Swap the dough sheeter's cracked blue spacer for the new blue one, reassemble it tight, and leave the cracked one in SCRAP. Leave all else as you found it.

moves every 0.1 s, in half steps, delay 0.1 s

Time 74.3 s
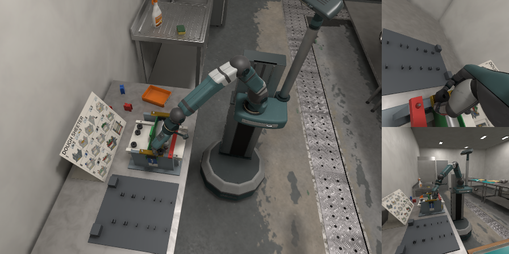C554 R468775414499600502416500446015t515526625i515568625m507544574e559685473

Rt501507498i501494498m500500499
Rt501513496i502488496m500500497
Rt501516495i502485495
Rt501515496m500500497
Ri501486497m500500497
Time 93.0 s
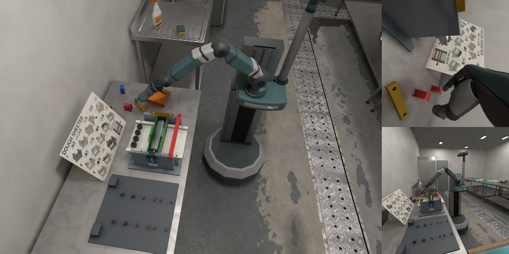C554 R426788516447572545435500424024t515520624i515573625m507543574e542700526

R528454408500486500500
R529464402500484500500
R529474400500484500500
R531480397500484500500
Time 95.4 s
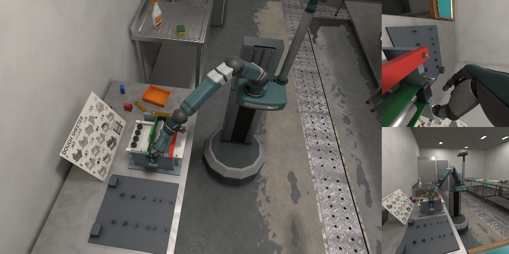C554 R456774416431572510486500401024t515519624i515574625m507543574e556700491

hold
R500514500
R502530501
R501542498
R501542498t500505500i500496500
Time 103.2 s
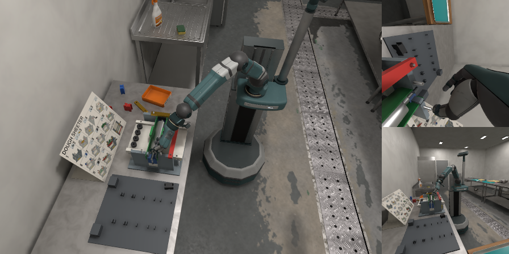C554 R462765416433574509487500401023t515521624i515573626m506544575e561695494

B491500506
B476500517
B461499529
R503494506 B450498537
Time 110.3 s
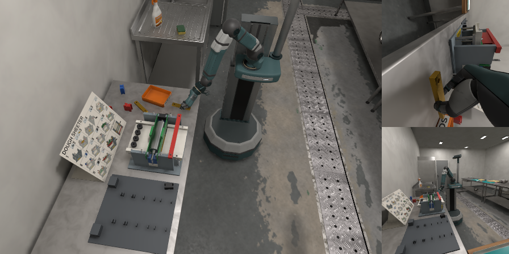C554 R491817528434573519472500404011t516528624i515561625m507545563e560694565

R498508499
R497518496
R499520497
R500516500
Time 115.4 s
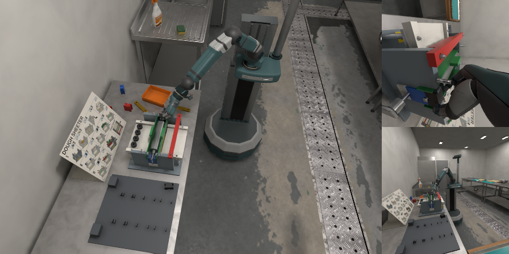C554 R465783480433573509487501401019t515523624i515570626m507543574e561700554

R502504501t500504500i500494500
Rt500504500i500494500
Rt500501500i499500500
Rt500503499i500496498
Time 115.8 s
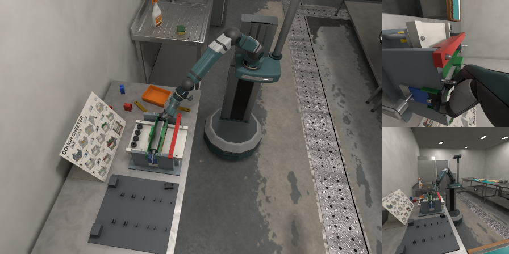C554 R465785480433573509487501401013t515526624i515565626m507543574e560701554

Rt500507498i501493497m500500497
Rt501510498i502489497
Rt501510498i502491498m500500497
R500496500m500500497
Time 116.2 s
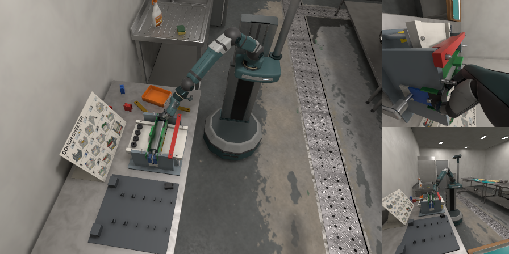C554 R465785480433573509487501401012t515527624i515563625m507544572e560701554

R500480500i501491498m500500497
R500462500i501490497m500500497
R500452500m500500497
R502454501
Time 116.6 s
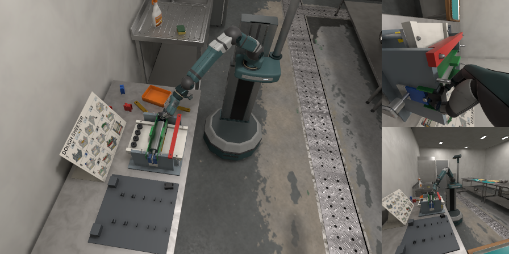C554 R465781480433573509487501401011t515527624i516563625m507544569e561699555

R504454502m500500497
R510454507
R526466516m500500497
R544482528
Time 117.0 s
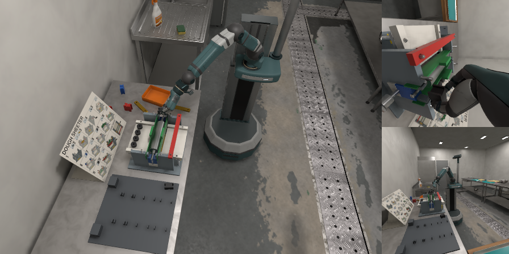C554 R466771480433573509487501401011t515527624i516563625m507544566e564695557

R561510539500500500500
R573534547500498500500m500501498
R574552548
R572560544501498498500
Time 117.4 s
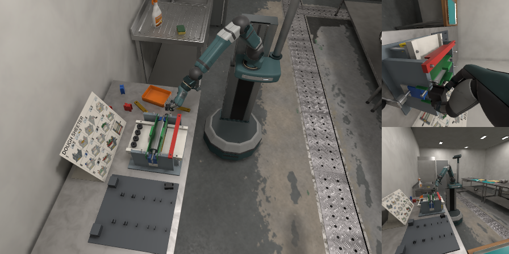C554 R478772488432573508488500401012t515527624i516563625m507544564e572687562

R563570539
R556578536500498500500
R546588528
R537594524
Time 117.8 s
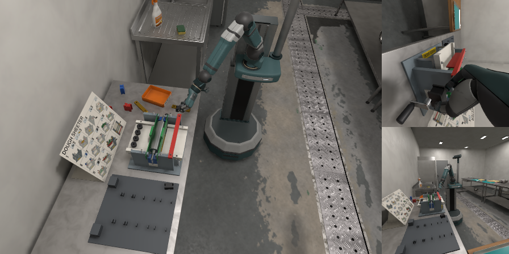C554 R491786496432573507489500401012t515527624i516563625m507545562e575685564

R527594517501500498500
R520592510
R511574506
R504552502
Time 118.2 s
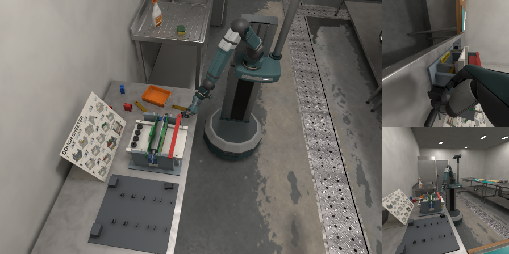C554 R498806500433574507490500401012t515527624i516563625m507545562e569691558

R500526500
hold
hold
hold
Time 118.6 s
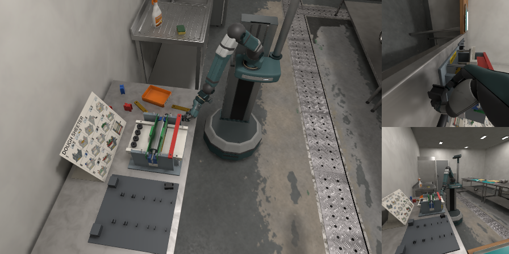C554 R498813500433574507490500401012t515527624i516563625m507545562e566695555

hold
R502512501
R502522501
R500524500
R500518500
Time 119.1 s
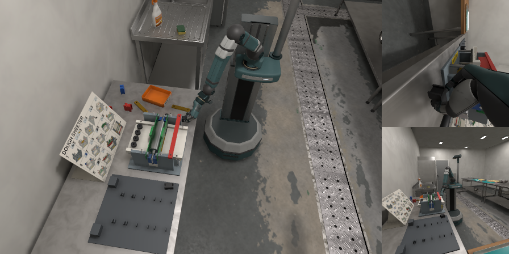C554 R498816500433574507490500401012t515527624i516563625m507545562e565697554

R502510501
hold
R501500498
hold
hold
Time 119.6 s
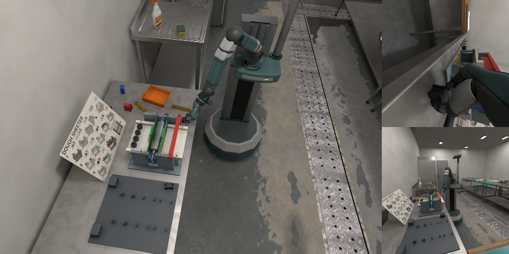C554 R498818500433574507490500400012t515527624i516563625m507545562e564698553

hold
Rt500505499i500495499
Rt501500500i500499500
Rt500498500i500502500
Rt500496500i500504500
Rt499492500i500510500m500500502
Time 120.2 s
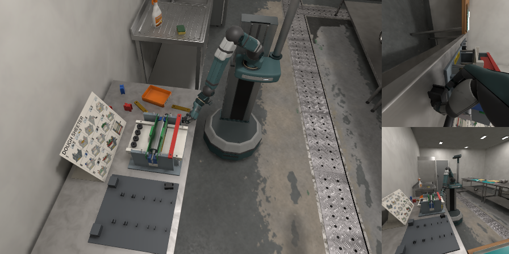C554 R498818500433574507490500400014t516526625i515564626m507545562e564698553

Rt500493500m500499507
Rt500496500m499499509
Rm499498508
Rm500500505
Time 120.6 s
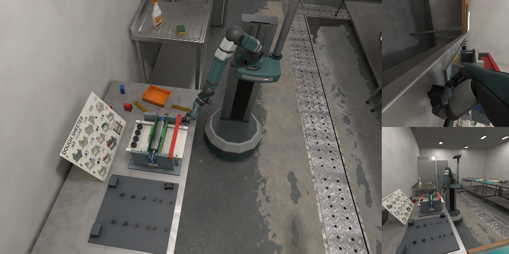C554 R498818500433574507490500400025t515519624i515573626m507544568e564698553

Rm500500503
R499486502499502497500m500501502
R498462504495508493500
R495442513489516487500t500505500i500495500
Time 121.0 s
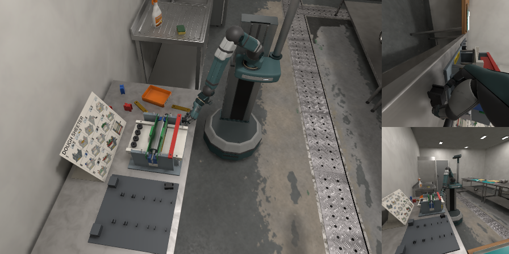C554 R498817500433574507490500401025t515519624i515574626m506543573e564698554

R493436526487522482500
R487440538486528479500t500505500i500495500
R484450548486530479500t500504499i500496499
R484460553485530481500t500502500i500499500
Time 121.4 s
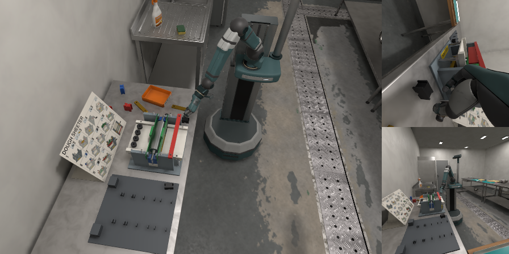C554 R497805505444582509474493404019t515523624i515570626m506544574e569689561

R484464553485530481500t500503499i500496499
R484464553484532483500t500506499i500493499m500500498
R484464553484532483500t500499500i499500500m500500501
R483464554484532483500i500503501m500500501
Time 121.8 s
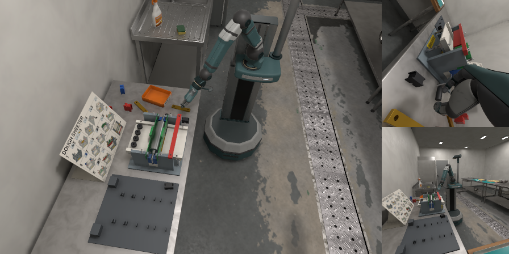C554 R495797516458590510452488413013t515527624i516566625m506544573e573683570

R483464554486532484500
R485466555485532485500i500502500
R486466553485532485500
R484466553485532485500
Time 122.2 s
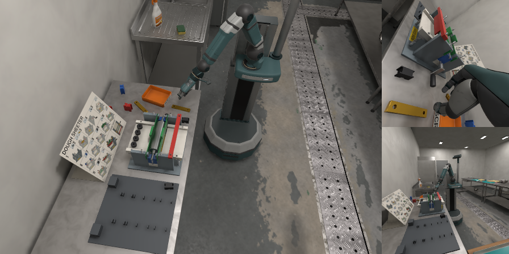C554 R492790527471595508432485428016t515525624i516569626m506544574e577679577

R484466553485532485500
R483466554485532485500
R485466555484532487500
R486466553484534487500
